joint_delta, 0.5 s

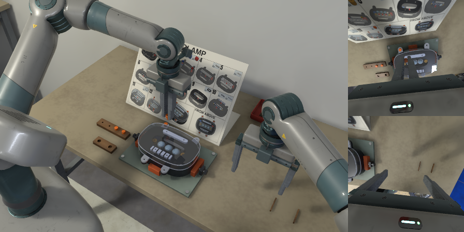R joints 107 52 -88 113 -74 100 -124, 529 -279 117, 0 0 -100, 11 -99 0, 128. L joints 125 22 -109 102 121 -80 78, 546 62 143, 0 0 -100, 11 -99 0, 12. Torso joints 560. Camera -15 -396 840, 57 44 -70, 62 -78 2

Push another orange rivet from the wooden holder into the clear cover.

R500499500500501500501499 L463371511355507500490488
